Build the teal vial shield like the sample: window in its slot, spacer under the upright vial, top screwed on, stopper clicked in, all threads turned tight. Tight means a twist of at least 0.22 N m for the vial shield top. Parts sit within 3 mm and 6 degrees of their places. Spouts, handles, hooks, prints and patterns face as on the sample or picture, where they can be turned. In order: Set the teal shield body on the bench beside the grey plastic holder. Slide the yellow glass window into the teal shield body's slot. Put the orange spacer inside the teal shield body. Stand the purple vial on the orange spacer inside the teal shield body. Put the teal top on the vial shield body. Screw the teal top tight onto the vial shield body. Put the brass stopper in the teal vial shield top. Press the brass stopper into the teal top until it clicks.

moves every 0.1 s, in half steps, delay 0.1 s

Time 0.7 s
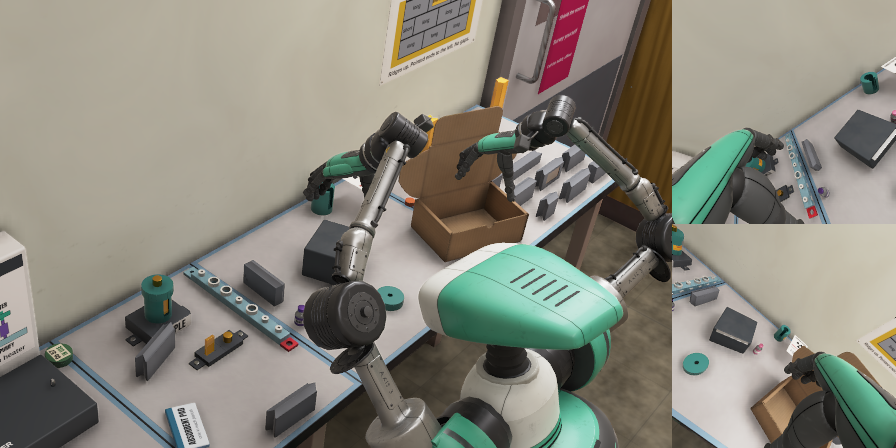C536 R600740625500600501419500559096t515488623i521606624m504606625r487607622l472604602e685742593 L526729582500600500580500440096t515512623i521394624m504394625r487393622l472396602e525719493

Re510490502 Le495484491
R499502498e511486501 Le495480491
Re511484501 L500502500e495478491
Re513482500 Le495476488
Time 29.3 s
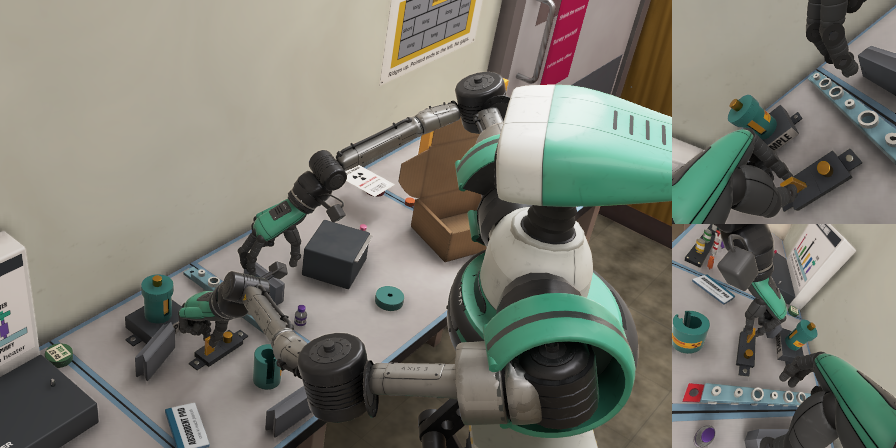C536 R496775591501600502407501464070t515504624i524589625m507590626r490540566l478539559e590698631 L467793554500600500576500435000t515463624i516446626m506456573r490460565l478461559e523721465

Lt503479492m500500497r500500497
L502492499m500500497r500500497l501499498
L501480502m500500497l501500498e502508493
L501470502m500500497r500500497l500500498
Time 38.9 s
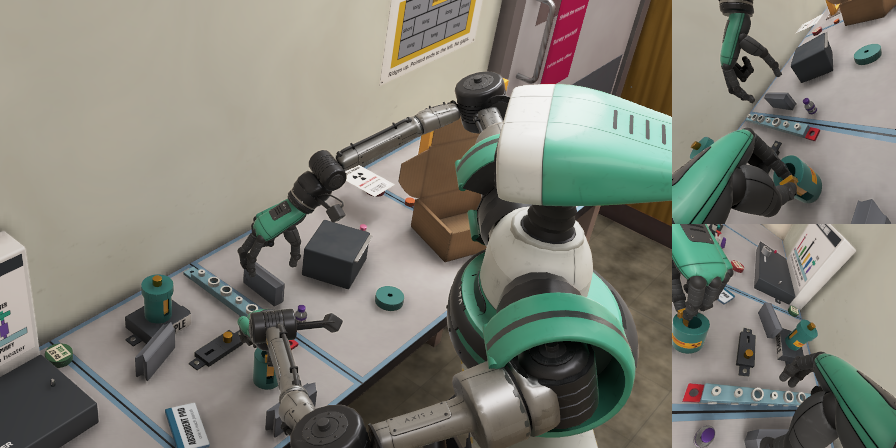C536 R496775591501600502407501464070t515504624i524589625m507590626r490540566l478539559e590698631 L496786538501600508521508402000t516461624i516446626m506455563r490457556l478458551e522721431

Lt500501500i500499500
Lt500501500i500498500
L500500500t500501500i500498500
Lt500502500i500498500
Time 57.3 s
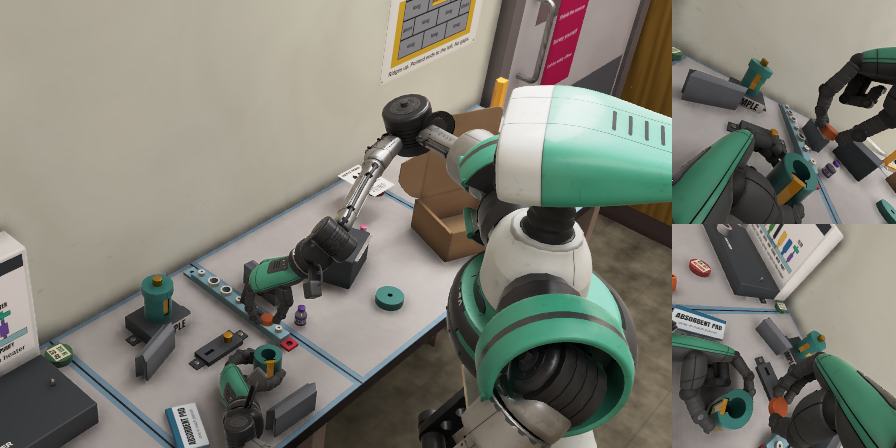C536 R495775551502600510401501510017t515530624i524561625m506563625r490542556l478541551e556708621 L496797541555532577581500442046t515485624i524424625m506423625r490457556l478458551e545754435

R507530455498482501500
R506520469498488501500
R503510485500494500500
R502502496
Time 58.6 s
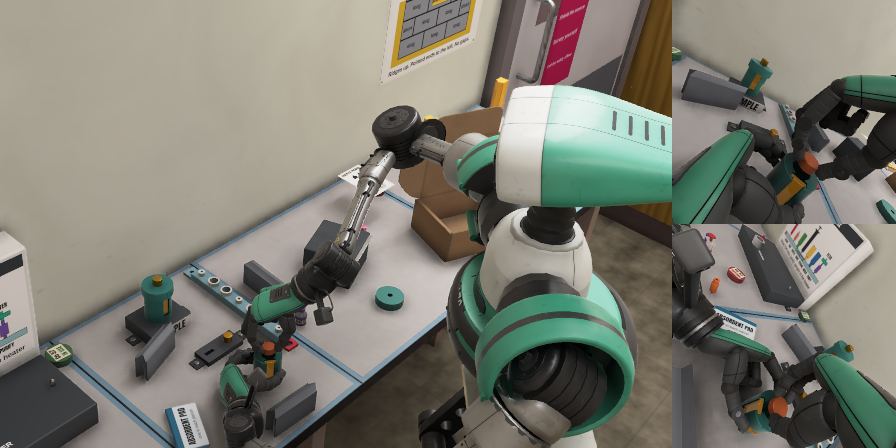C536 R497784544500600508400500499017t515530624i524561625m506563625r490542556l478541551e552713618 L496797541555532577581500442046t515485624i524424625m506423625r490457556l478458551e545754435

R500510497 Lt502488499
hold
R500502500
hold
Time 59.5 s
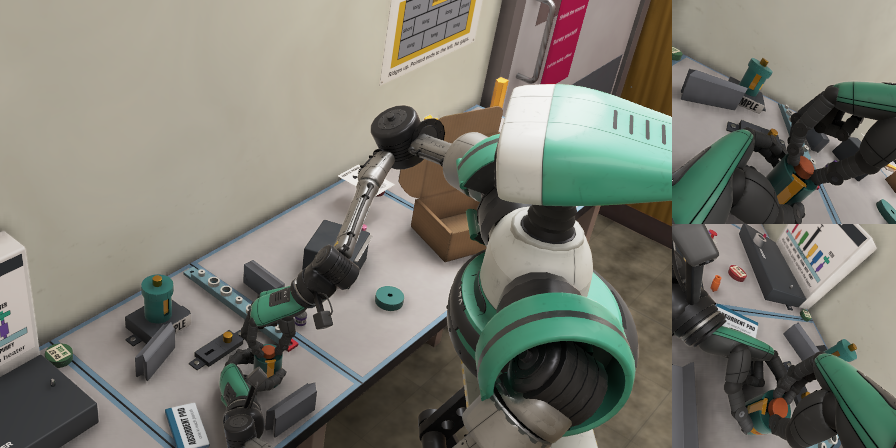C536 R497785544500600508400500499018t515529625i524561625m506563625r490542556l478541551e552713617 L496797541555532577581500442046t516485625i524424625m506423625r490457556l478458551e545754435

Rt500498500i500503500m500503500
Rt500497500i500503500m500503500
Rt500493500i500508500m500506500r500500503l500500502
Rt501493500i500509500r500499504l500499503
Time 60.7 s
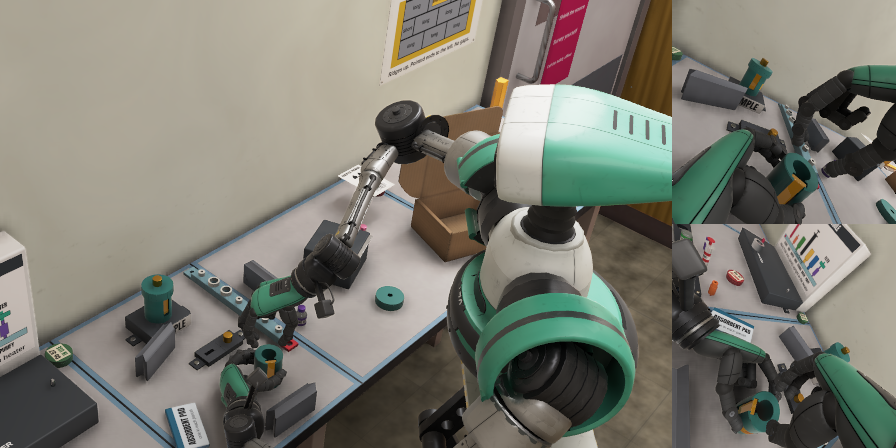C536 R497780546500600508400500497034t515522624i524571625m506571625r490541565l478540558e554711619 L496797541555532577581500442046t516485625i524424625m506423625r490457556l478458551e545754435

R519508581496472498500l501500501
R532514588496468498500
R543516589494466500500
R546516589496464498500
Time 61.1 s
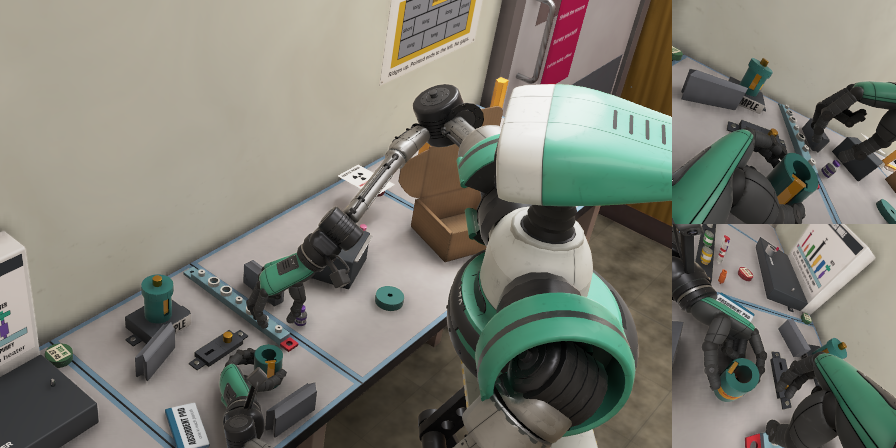C536 R501781562500600506403501476034t515522624i524571625m506571625r490541566l479540559e571705628 L496797541555532577581500442046t516485625i524424625m506423625r490457556l478458551e545754435

R545516585496466498500
R537516578496468498500
R527512566497474500500 Lt500488498i499507499
R517508548499482498500
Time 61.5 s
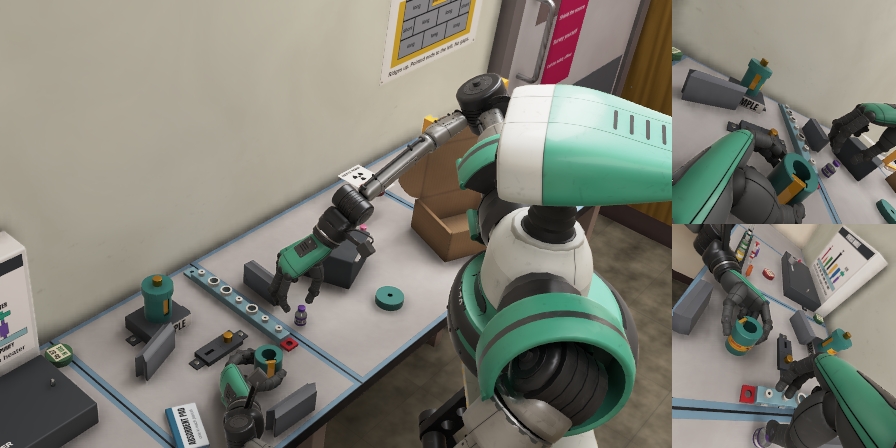C536 R509784579500600502411501455034t515522624i524571625m506571625r490541566l479540559e592699631 L496797541555532577581500442046t516485625i524424625m506423625r490457556l478458551e545754435

R510504528499490498500
hold
R500500503500498500500
R500500500
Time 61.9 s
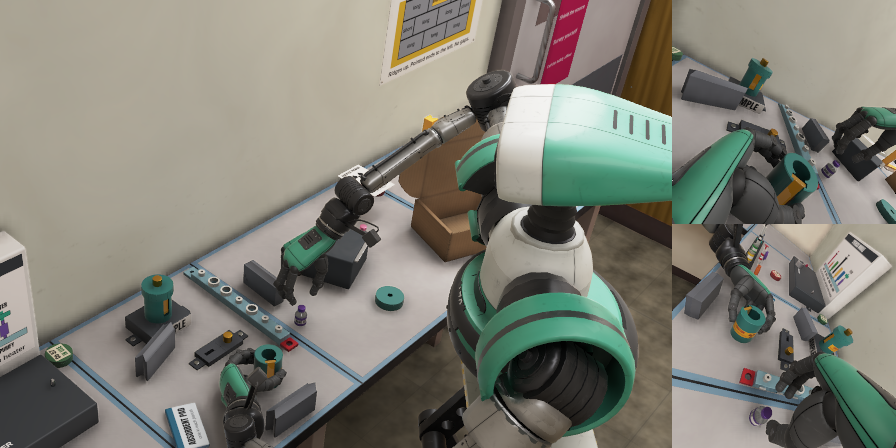C536 R511785584500600501414501449034t515522624i524571625m506571625r490541566l479540559e597697631 L496797541555532577581500442046t515485624i524424625m506423625r490457556l478458551e545754435

hold
R502500499
R502510499
R503522500
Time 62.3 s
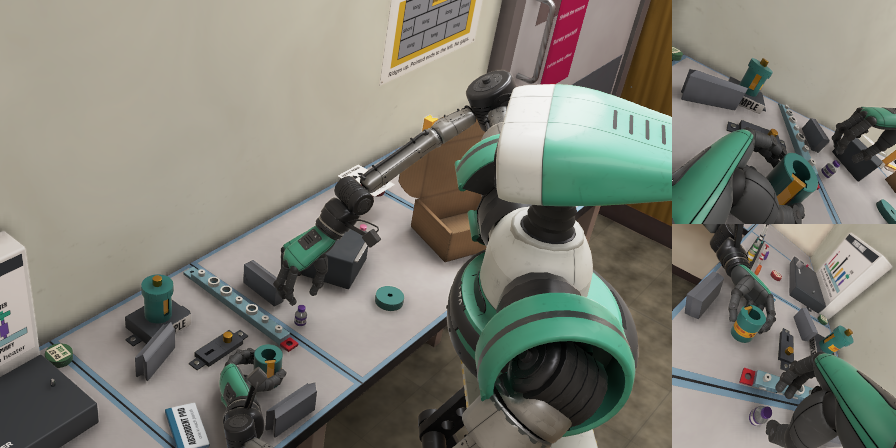C536 R511786584500600501414501449034t515522624i524571625m506571625r490541566l479540559e596697631 L496797541555532577581500442046t515485624i524424625m506423625r490457556l478458551e545754435

R503532500
R502534499502498499500t500502500i500497500m500497500
R502532499t500505500i500495500m500495500
R500524500m500495500
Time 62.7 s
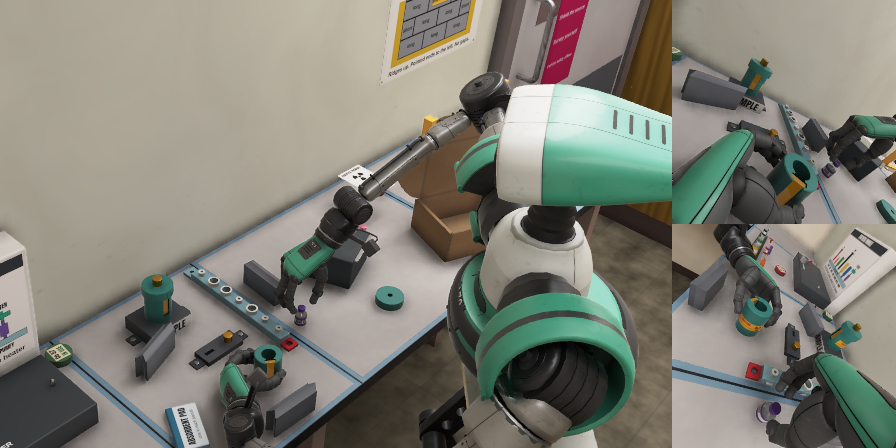C536 R512792584501600502414502448032t515523624i524570625m506570625r490541566l479540559e594698631 L496797541555532577581500442046t515485624i524424625m506423625r490457556l478458551e545754435

R500512500t500504500i500495500m500495500
R500504500t500504500i500495500m500495500
Rt500504500i500495500m500495500
Rt500504500i500495500m500495500
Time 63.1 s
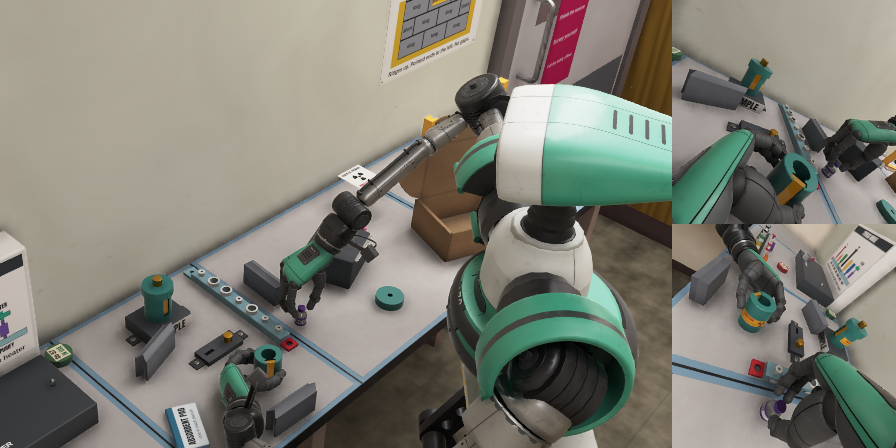C536 R512794584501600502414502448020t515528624i524564625m506563625r490541566l479540559e592699631 L496797541555532577581500442046t515485624i524424625m506423625r490457556l478458551e545754435

Rt499504500i500495500m500495500
Rt499504500i500495500m500495500
Rt500504500i500495500m500495500
Rt500499500i500495500m500500499
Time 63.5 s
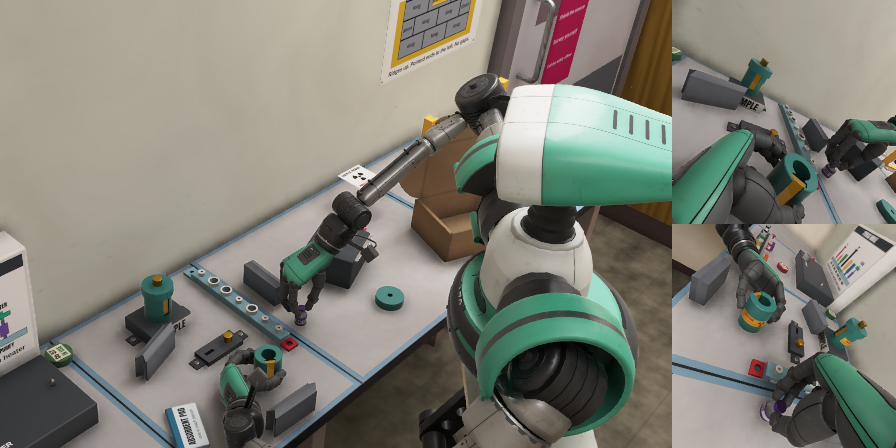C536 R512794584501600502414502448011t515532625i524557626m506558626r490541566l479540559e592699631 L496797541555532577581500442046t515485624i524424625m506423625r490457556l478458551e545754435

Ri500494500m500500499
R499492498t500506499i499498499m500497499
R499478496t501512497i499498498m500494498r500500498l500500499
R497458490m500495499r500500497l500500497
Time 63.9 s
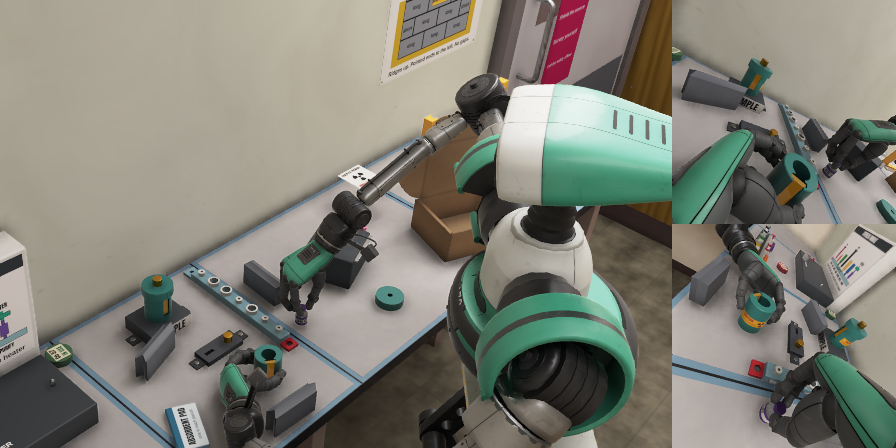C536 R511793584501600502414502448010t515531625i524555626m506557625r490541566l479540559e592699631 L496797541555532577581500442046t515485624i524424625m506423625r490457556l478458551e545754435

R493440482500496500500t501511497i499497499m500495498
R489430468500492500500i499496499m500494498r500500497
R484430456500490500500i499495498r500500497l501500498
R477444438500488500500m499493497l501501498
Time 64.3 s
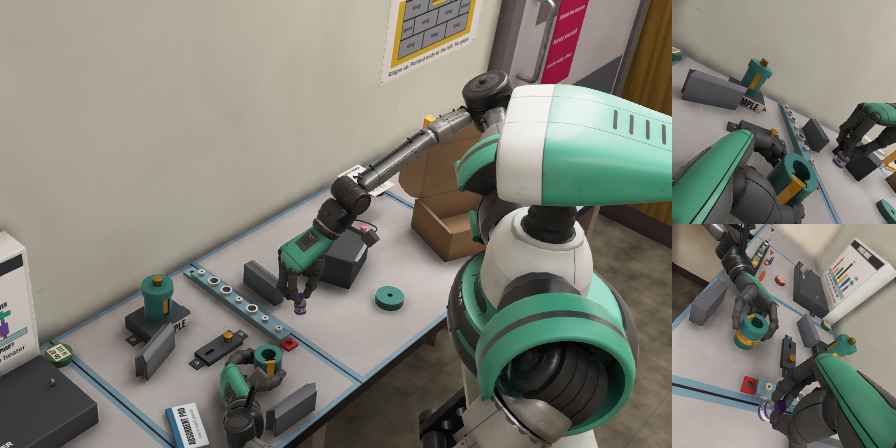C536 R509780578501600502417502445008t515533624i524556625m507557626r491541562l479540556e594697631 L496797541555532577581500442046t515485624i524424625m506423625r490457556l478458551e545754435

R470466421500486500500t501511497r499500497l500501498
R467484408500482500500l500500498
R463494403500480500500r500500497l500500498e407526489
R466496406500482500500r500501497l500501498e406522482
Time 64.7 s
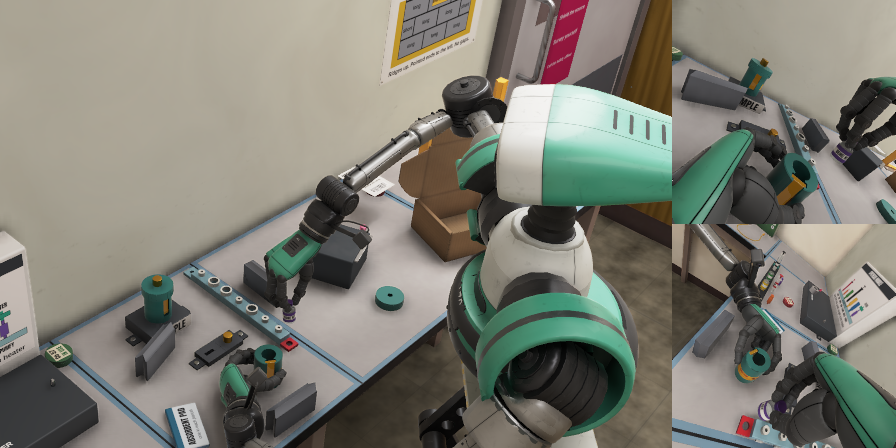C536 R503775561501600502424502435008t515533624i524556625m506557626r490540559l479540553e580702630 L496797541555532577581500442046t515485624i524424625m506423625r490457556l478458551e545754435

R468494412498484501500l500501498e413516477
R475494427498486501500t500512496m500493496e429510478
R482494447498490501500i499495498m500492496r500501499l500501499e446506480
R490496469500494500500t500513496e468504487
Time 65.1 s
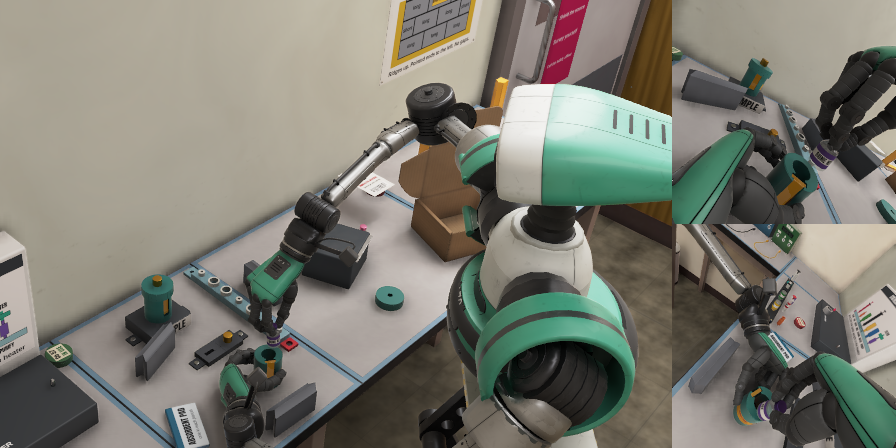C536 R498774546500600502430502429008t515534624i524556625m506557625r490541557l478541552e567704626 L496797541555531577581500442046t515485624i524424625m506423625r490457556l478458551e545754435

Rr500501499e486502493
R499498498r499501499
hold
hold
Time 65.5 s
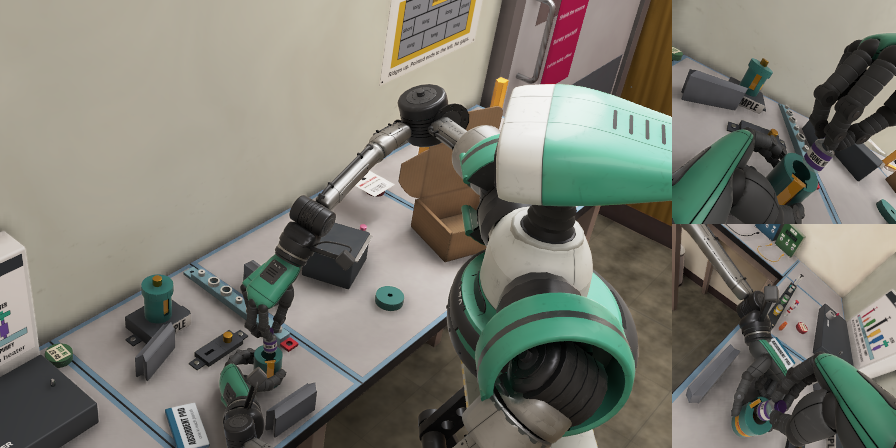C536 R497774544501600502431502427008t515534624i524555625m506557625r490542556l478542551e563704625 L496797541555532577581500442046t515485624i524424625m506423625r490457556l478458551e545754435

R500500500501500502500
R502502499502498506500
R502506499502498506500
R503510500504500505500
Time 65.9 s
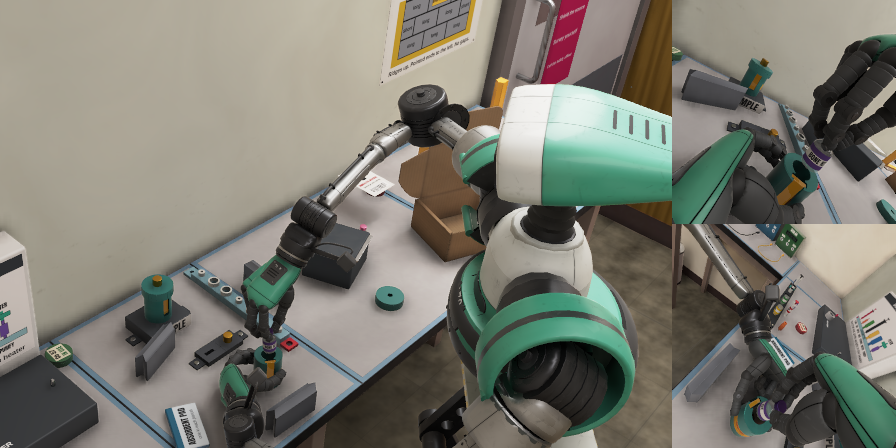C536 R497775544498600503432501427008t515534624i524555625m506557625r489543556l478542551e563704625 L496797541555532577581500442046t515485624i524424625m506423625r490457556l478458551e545754435

R500514500503500503500
R502516499
R500514500
R500512500
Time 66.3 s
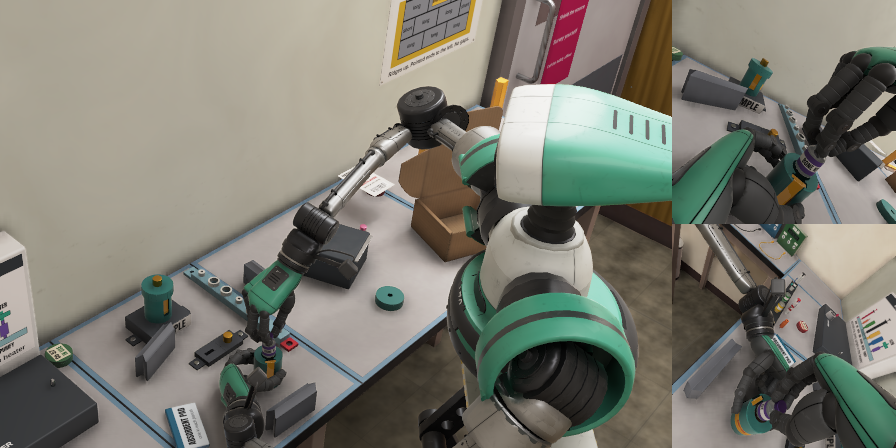C536 R497778544497600504432501427008t515534624i524555625m506557625r489543556l478542551e563705625 L496797541555532577581500442046t515485624i524424625m506423625r490457556l478458551e545754435

hold
hold
hold
R502508499
R502518499
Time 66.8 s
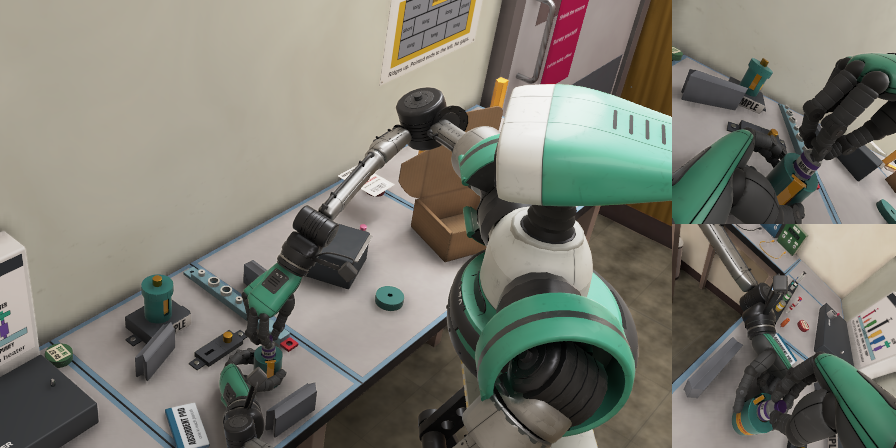C536 R497779544496600504432501427008t515534624i524555625m506557625r489543556l478542551e563706624 L496797541555532577581500442046t515485624i524424625m506423625r490457556l478458551e545754435

R500526500
R500524500
R500522500
R500516500t500510497i499497499m500493497
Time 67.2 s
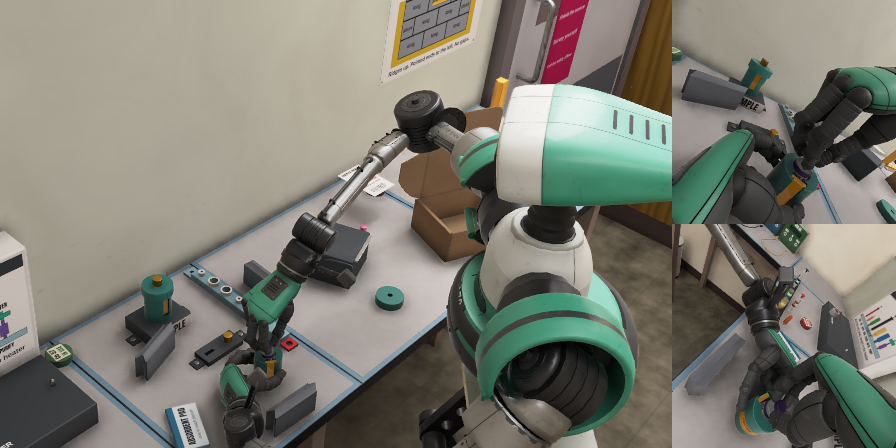C536 R497783544496600504432501427008t515534624i524555625m506557625r489543556l478542551e562707624 L496797541555532577581500442046t515485624i524424625m506423625r490457556l478458551e545754435

R500508500t500503499i500499500m500498499
R502502499t500499500i500501500m500501500
Rt500499500i500501500m500501500
Rt500498500i500502500m500502500
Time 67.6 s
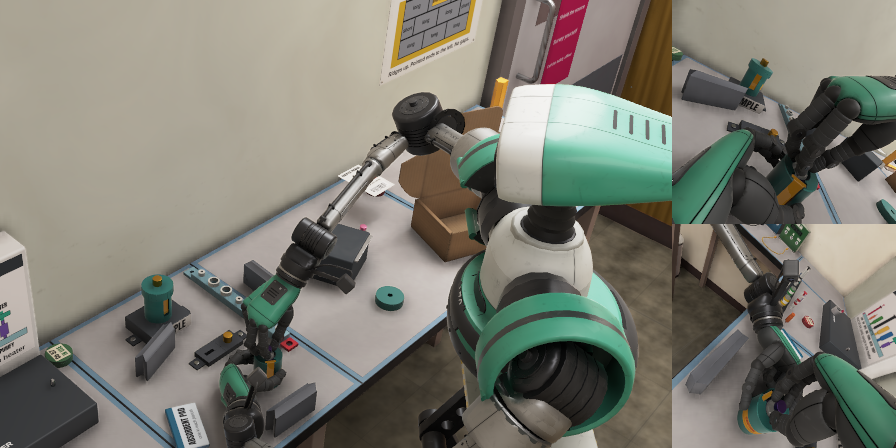C536 R496785544496600504432501427010t515532624i524557625m506558626r489543556l478542551e562708624 L495797541555532577581500442046t515485624i524424625m506423625r490457556l478458551e545754435

Rt500497500i500502500m500502500
Rt500494500i500507500m500507500r500499501l500499501
Rt500492500i500509500m500508499r501497503l500500503
Rt500492500m500506499r500498506l500499504
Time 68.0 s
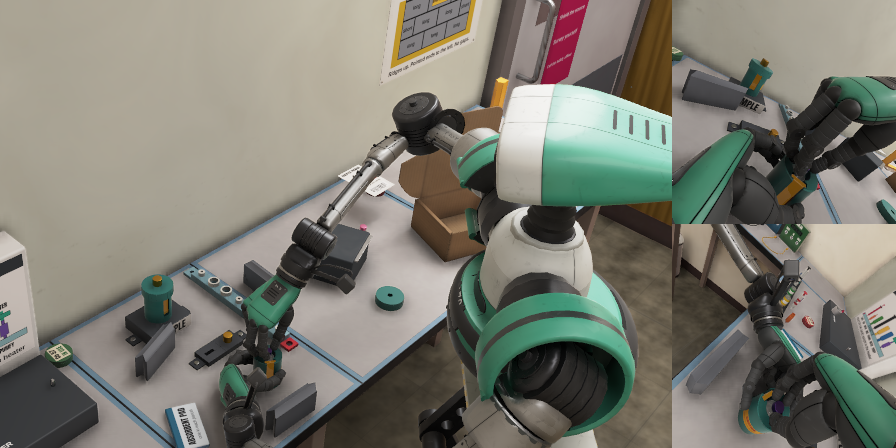C536 R497785544496600504432501427015t515530624i524559625m506561626r489542556l478542551e562708624 L495797541555532577582500442046t515485624i524424625m506423625r490457556l478458551e545754435

Ri499503500m500502500r500499504l501498506
Ri499501500r500500503
Rt500502500r500500502l500499502
Rt500504500i500501501r500500502l500500502
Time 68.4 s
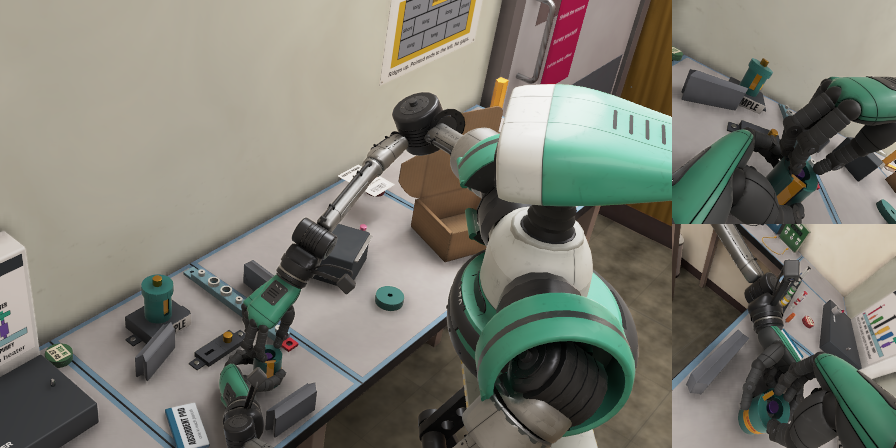C536 R497785544496600504432501427028t515523624i524566625m506567625r490540561l478540557e562708624 L496797541555532577581500442046t515485624i524424625m506423625r490457556l478458551e545754435

Rr500500502
Rt500502500m500499500r500500503l501499502
Rt500506499i500498499m500497499r500500502l501499500
R499494498t500501500i500502500m500500499r500500502l501500501
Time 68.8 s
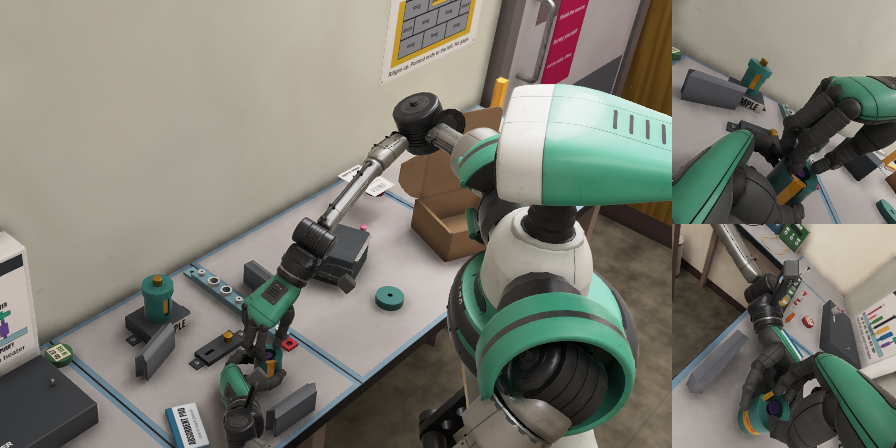C536 R497785544496600504432501427023t515527624i523565625m506565625r490540565l479539559e562708624 L496797541555532577581500442046t515485624i524424625m506423625r490457556l478458551e545754435

R500480500m500501500
R507468505500498500500t500493501i500508501m500507501
R517464517500492500500t500488500i500512500m500512500
R533474533500484500500t500484500i500515500m500516500
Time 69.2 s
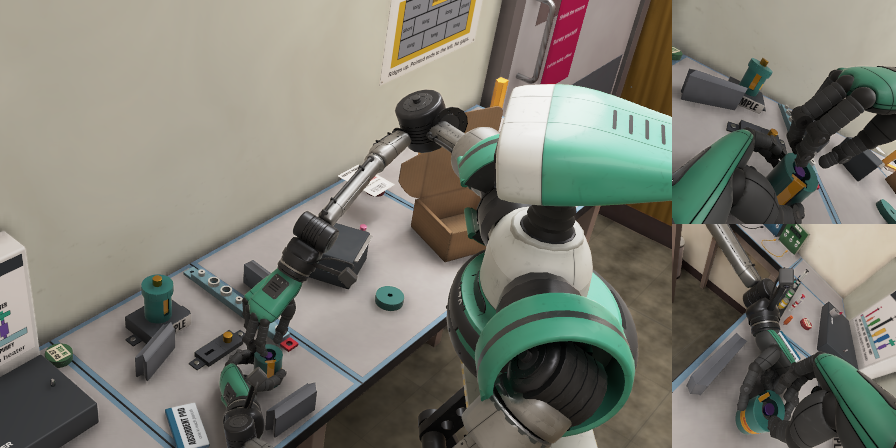C536 R497781545497600504433501426029t515525624i523570626m506569625r490540566l479539560e563707624 L496797541555532577581500442046t515485624i524424625m506423625r490457556l478458551e545754435

R550492550499476498500t500482500i500517500m500518500
R561508561499470498500t500483500i500515500m500516500
R568514568499466498500t500489500
R572514573499464498500
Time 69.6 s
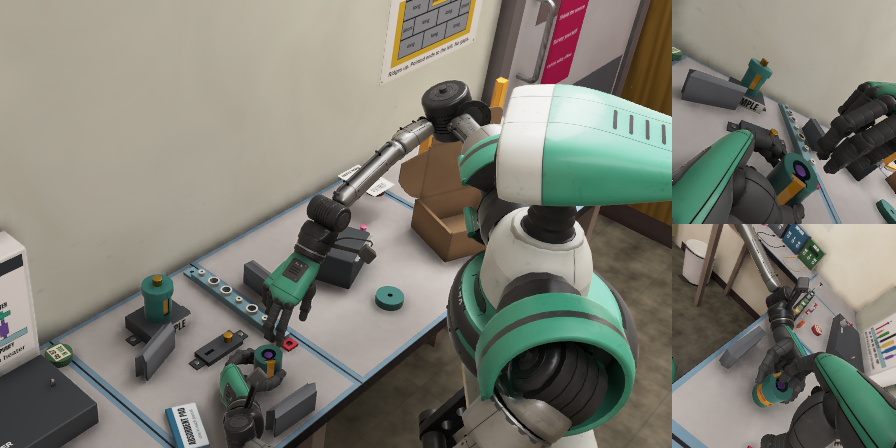C536 R508780555496600503446500416070t515505625i523590626m506590625r490540566l479539560e575703629 L496797541555532577581500442046t515485624i524424625m506423625r490457556l478458551e545754435

R573514574499464498500
R574516576500464497500
R577516576500462497500
R577516576500462497500
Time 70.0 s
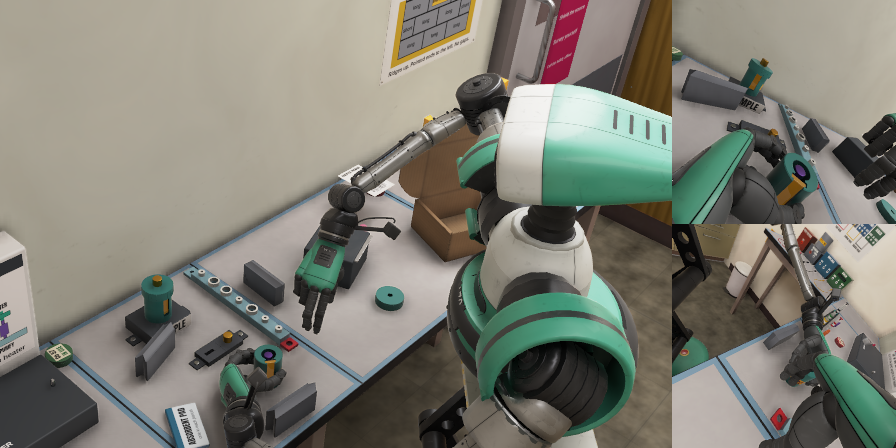C536 R522783570497600501469500405076t515501624i523592626m506592625r490540566l479539560e592699631 L496797541555532577581500442046t515485624i524424625m506423625r490457556l478458551e545754435

R576516578500462497500
R576516578502462496500e550492494
R576516578502462496500
R572514573500462497500
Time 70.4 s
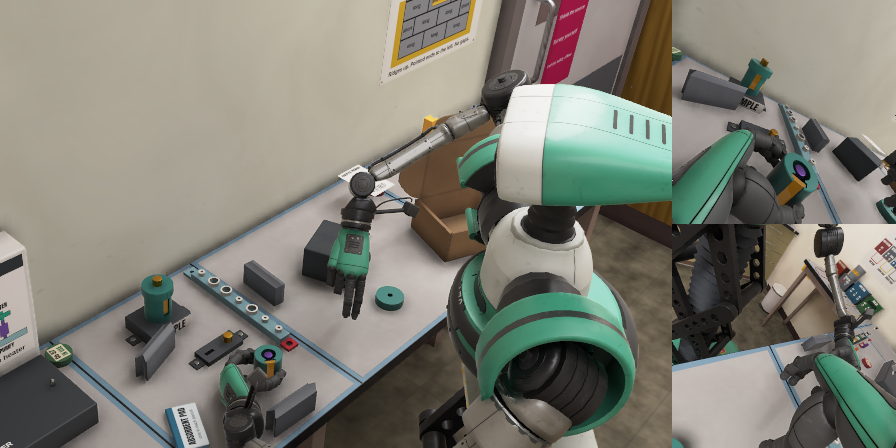C536 R538786585497600500495500400076t515501624i523592626m506592625r490540566l479539560e604695630 L496797541555532577581500442046t515485624i524424625m506423625r490457556l478458551e545754435

R569516570502466496500
R563514562502468496500
R558512556502472496500
R548510548500476497500
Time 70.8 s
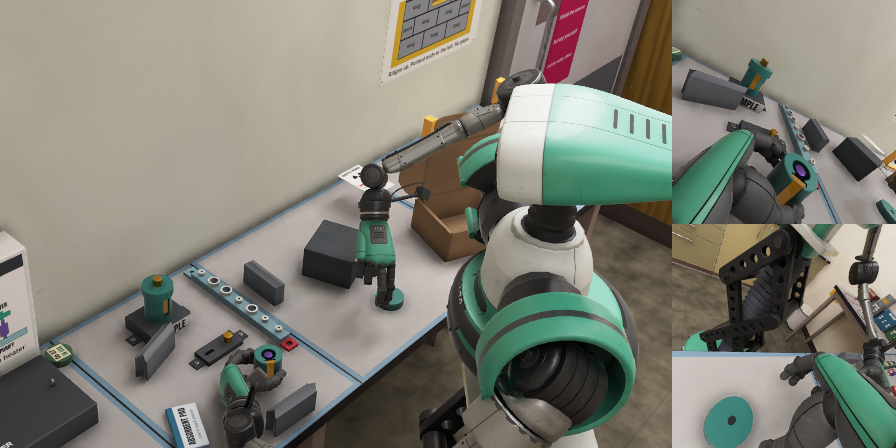C536 R552789600499600499520500402076t515501624i523592626m506592625r490540566l479539560e612693628 L496797541555532577581500442046t515485624i524424625m506423625r490457556l478458551e545754435

R538508539502482499500
R523504525502488499500
hold
R501500502
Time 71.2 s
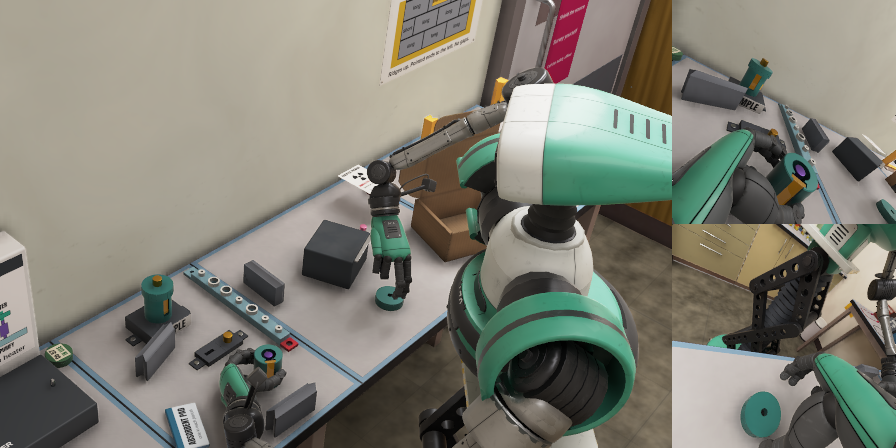C536 R558790606499600500529500404076t515501624i523592626m506592625r490540566l479539560e613692628 L496797541555532577581500442046t515485624i524424625m506423625r490457556l478458551e545754435

hold
hold
R502514499502500499500
R503528500502498499500
R503540500
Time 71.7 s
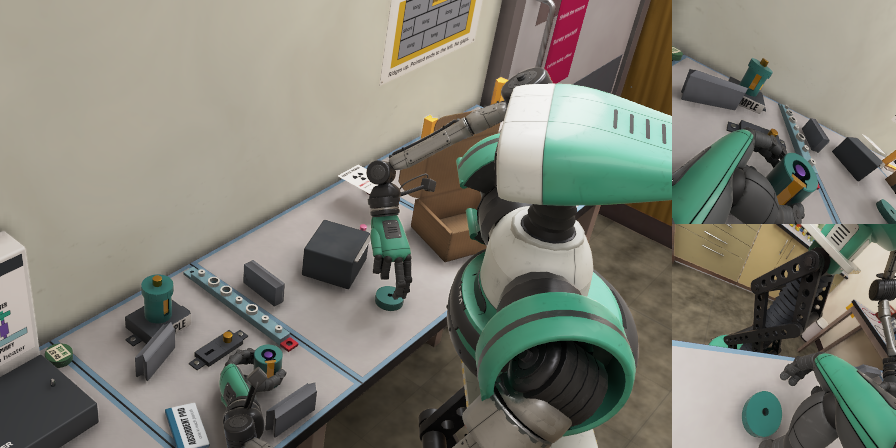C536 R558792606500600500529500404076t515501624i523592626m506592625r490540566l479539560e611693629 L496797541555532577581500442046t515485624i524424625m506423625r490457556l478458551e545754435

R500540500t500503500i500498500m500497500
R500538500t500505500i500496500m500495500
R500530500m500495500
R500518500500500500500t500505500i500496500m500495500
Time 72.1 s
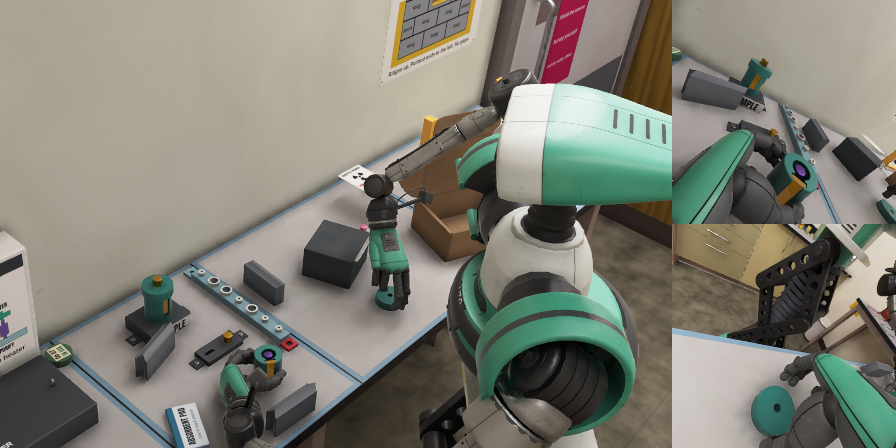C536 R558799606501600500530500405071t515504624i523590626m506590625r490540566l479539560e607694630 L496797541555532577581500442046t515485624i524424625m506423625r490457556l478458551e545754435

Rt500504500i500496500m500495500
Rt500504500i500496500m500495500
Rt500504500i500496500m500495500
Rt500504500i500496500m500495500
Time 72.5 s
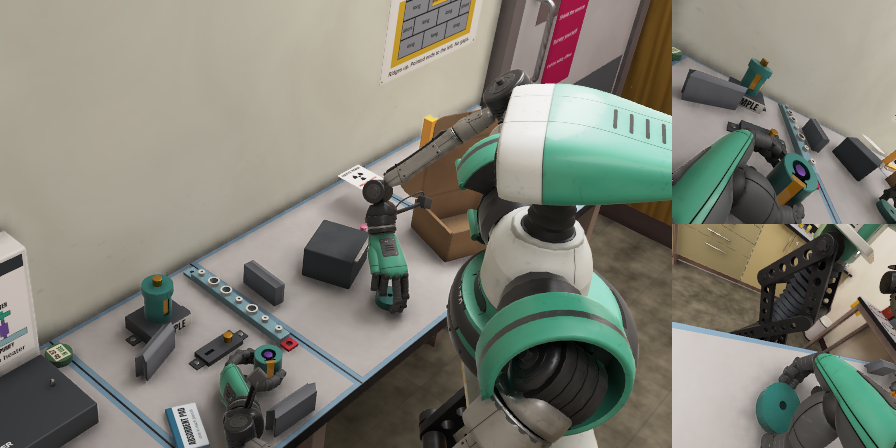C536 R558801606501600500530500405061t515509624i523585626m506584625r490540566l479539560e605695630 L496797541555532577581500442046t515485624i524424625m506423625r490457556l478458551e545754435

Rt500504500i500496500m500495500
Rt500504500i500495500m500501500
Rt500499500i500495500
Ri500499500
Rt500512499i500495499m500493499r500500499l500500499
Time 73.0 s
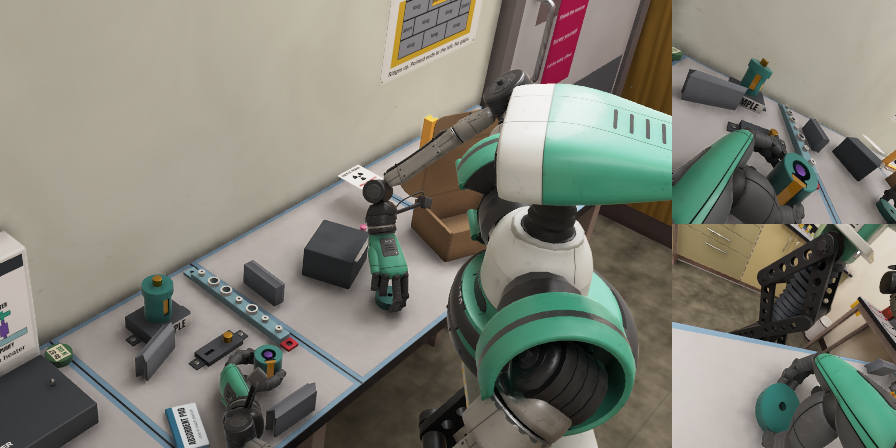C536 R558801606501600500530500405055t515511624i524579626m506582625r490540566l479539560e605695630 L496797541555532577581500442046t515485624i524424625m506423625r490457556l478458551e545754435

Rt501525496i499490498m500487497r500500497l500500497
R497492497t502534492i499485497m499484496
R492482491500496500500t503532493r500500497
R481476477500490500500t503532492i498483497m499483496r500500497l501501498
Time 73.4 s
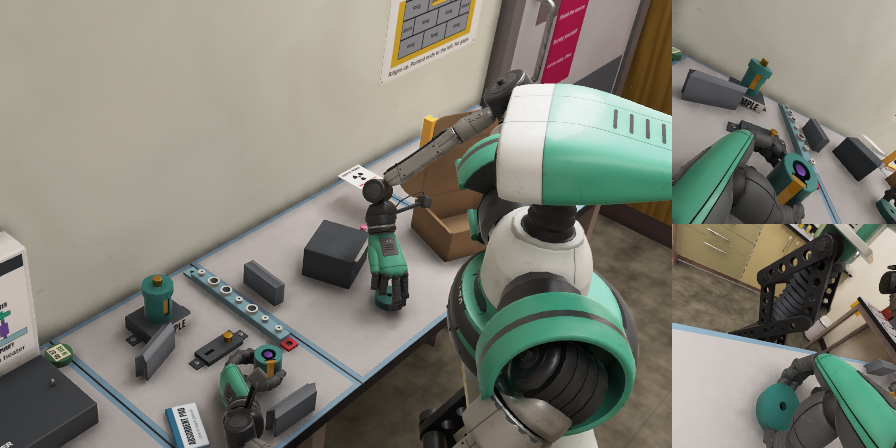C536 R558800606501600500530500405049t515515624i524578625m506578625r490540563l479540557e606695630 L496797541555532577581500442046t515485624i524424625m506423625r490457556l478458551e545754435

R465476464500482500500i498482497l501501498
R453476451500476500500r500500497l501501498
R447478446500474500500r500500497l500500498
R443478441500474500500
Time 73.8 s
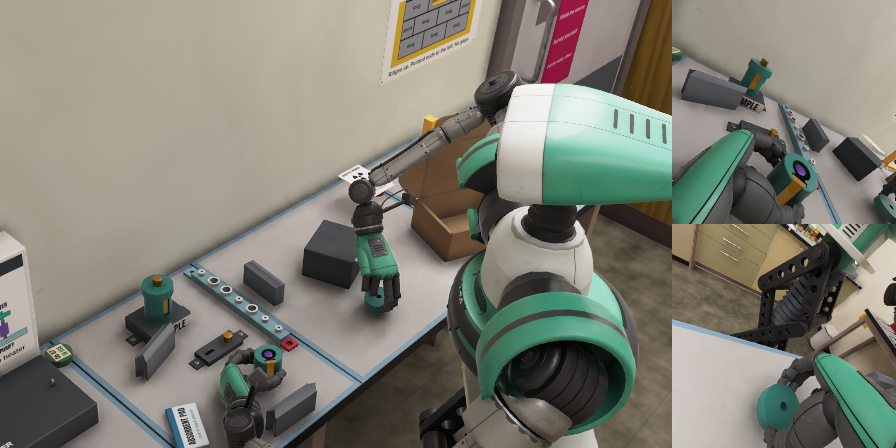C536 R550796598501600500542500409048t515515624i524578625m505578625r490540560l479541555e601696631 L496797541555532577581500442046t515485624i524424625m506423625r490457556l478458551e545754435

R441478440500472500500t503532492r500501497l500500498
R439476436500470500500
R439478436500468500500l500501498
R438478435500470500500
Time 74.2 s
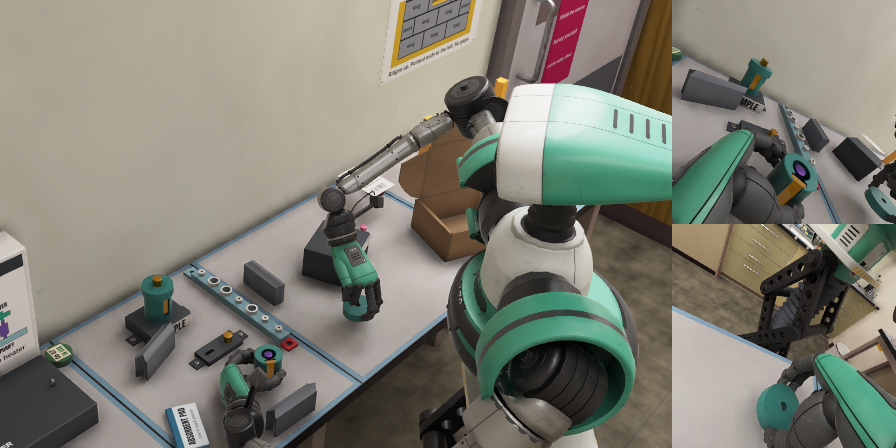C536 R538792586501600501560500420048t515515624i524578625m505578625r490541557l479541553e587701631 L496797541555532577581500442046t515485624i524424625m506423625r490457556l478458551e545754435

R438478435500470500500r500501499
R437476438500470500500
R437476438498470501500e406512466
R439478436498470501500r499502499l500501499e407504461
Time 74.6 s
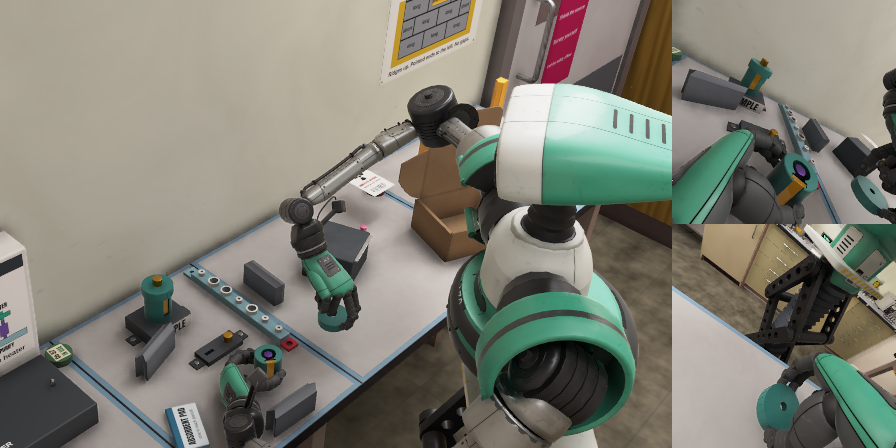C536 R526788573501600501576500435048t515515624i524578625m505578625r490542556l478541552e569705627 L496797541555532577581500442046t515485624i524424625m506423625r490457556l478458551e545754435

R439478436501468502500
R439478436501468502500
R440478438500470500500
R444478443500474500500
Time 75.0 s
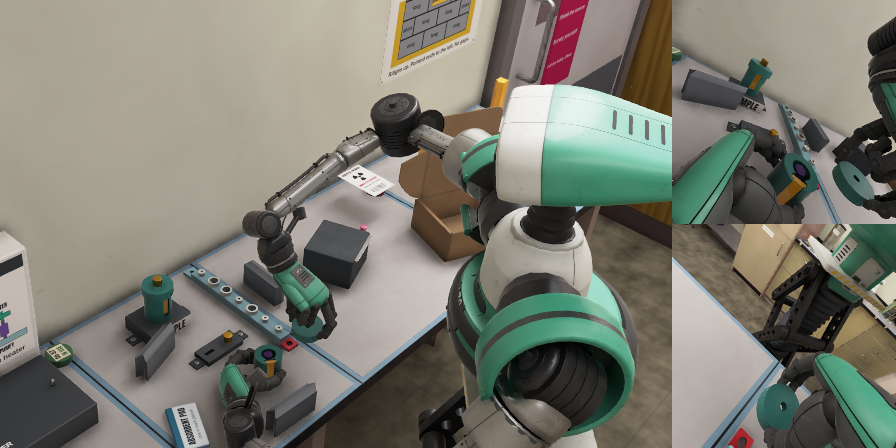C536 R511784558501600501589500455048t515515624i524578625m505578625r490543556l478542551e546707614 L496797541555532577581500442046t515485624i524424625m506423625r490457556l478458551e545754435

R448480447501474502500
R453482451501476502500
R457484455498478501500
R462484461498482501500
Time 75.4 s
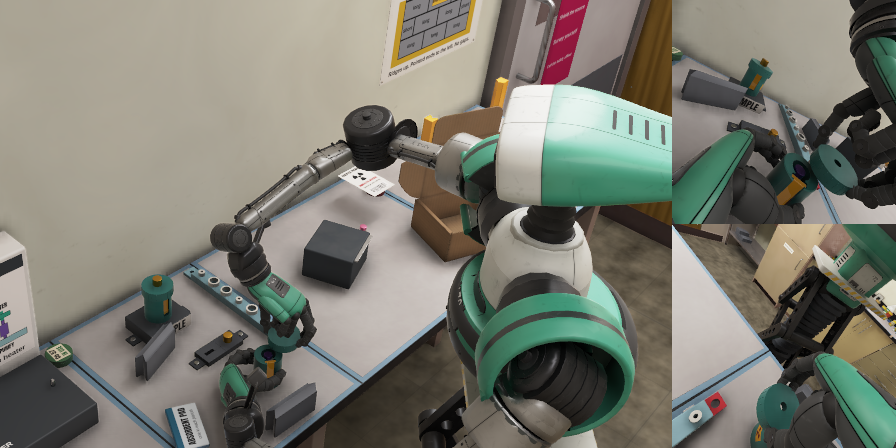C536 R502780548501600501596500471048t515515624i524578625m505578625r490543556l478542551e535708603 L496797541555532577581500442046t515485624i524424625m506423625r490457556l478458551e545754435

R469488469500486500500
R479490478501490502500
R491494489e486492483
hold
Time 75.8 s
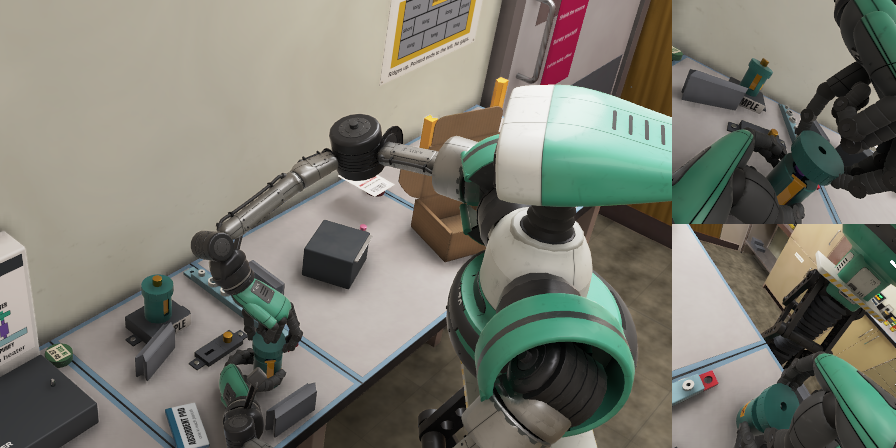C536 R497779543500600501598500478048t515515624i524578625m505578625r490543556l478542551e531708597 L495797541555532577581500442046t515485624i524424625m506423625r490457556l478458551e545754435

R503498500500500500500
hold
hold
hold
R500502500497500500500
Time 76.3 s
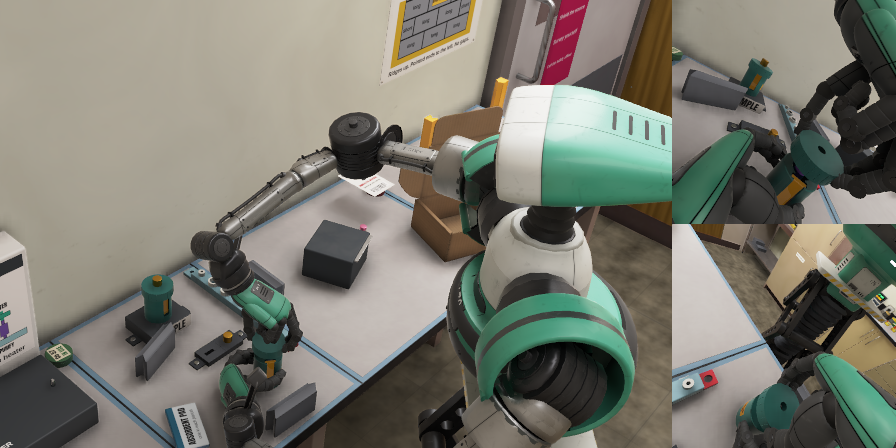C536 R497779543500600501598500478048t515515624i524578625m505578625r490543556l478542551e530707596 L495797541555532577581500442046t515485624i524424625m506423625r490457556l478458551e545754435

R500506503493500498500
R500510503490500498500
R501510504490500498500
R501510504492500499500
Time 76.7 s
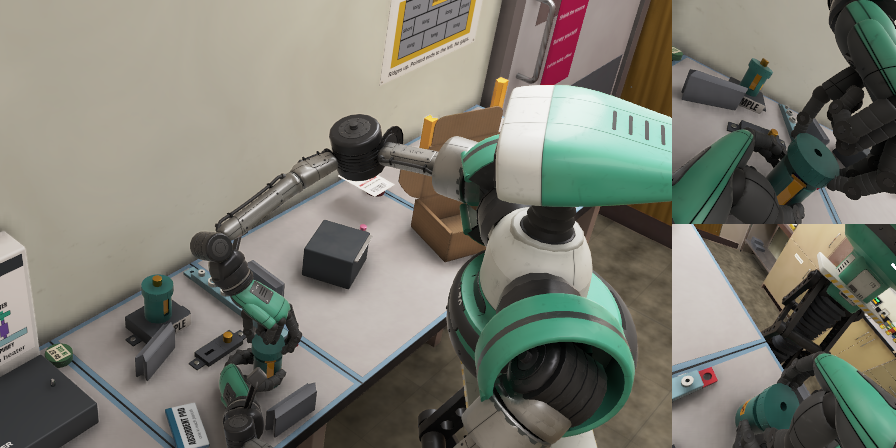C536 R497781543502600496598498478048t515515624i524578625m505578625r490543556l478542551e531709597 L495797541555532577581500442046t515485624i524424625m506423625r490457556l478458551e545754435

R500508503493500498500
hold
R502500499
hold
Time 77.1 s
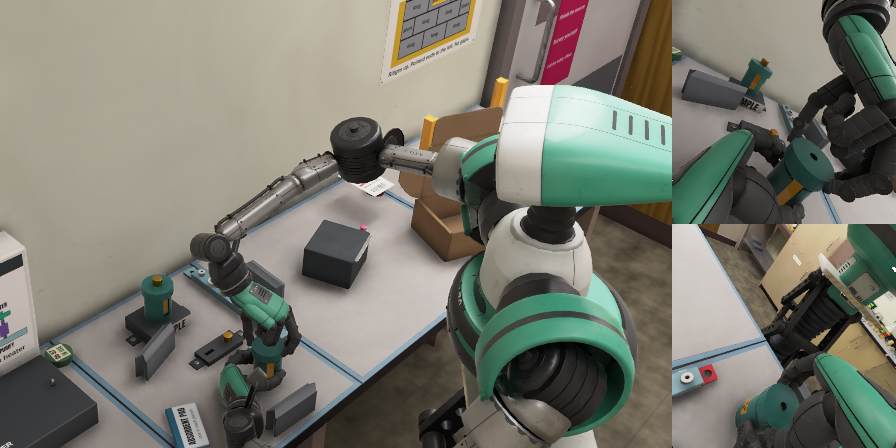C536 R497782544503600493598496479048t515515624i524578625m505578625r490543556l478542551e531710597 L495797541555532577581500442046t515485624i524424625m506423625r490457556l478458551e545754435

Lt502488499i500506500m500506498
hold
R500500500498500501500
R500506500
R501510502498498501500
R501512502
R500508500
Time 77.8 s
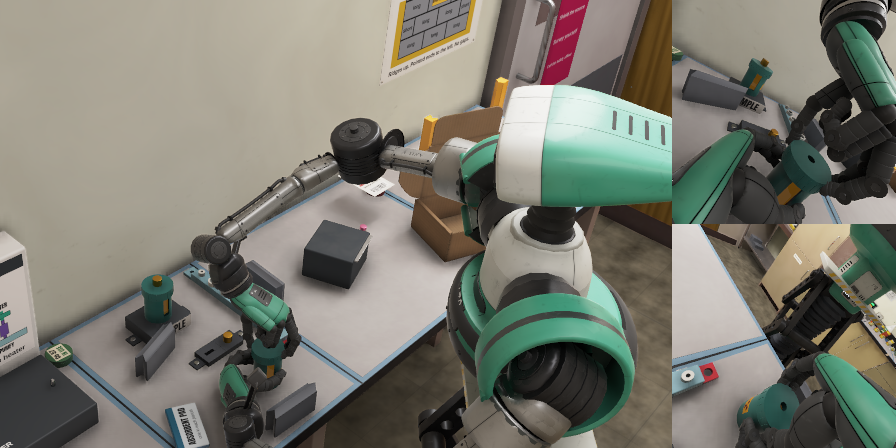C536 R497784544502600492598496479048t515515624i524578625m505578625r490543556l478542551e532711597 L495797541555532577581500442046t516485624i524424626m507423625r490457556l478458551e545754435

hold
hold
hold
hold
